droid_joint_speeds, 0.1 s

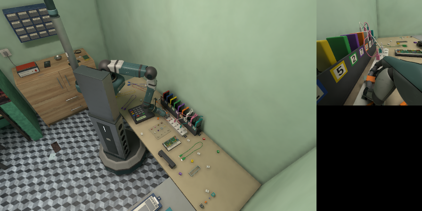R joints 76 86 108 -72 62, 211 -466 34, 64 -38 -67, -51 -86 0, 3, tips 14 34 106, 19 59 108, 7 46 63. Torso joints 806. Base. Camera -797 -754 1249, 64 24 -73, 37 -93 1

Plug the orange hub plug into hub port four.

[-0.01, 0.01, -0.01, 0.00, 0.00, 1.00, 0.016, 0.015, 0.000, 0.003, -0.009, -0.010, 0.000, 0.000, 0.000, -0.001, 0.000, 0.000, 0.00]
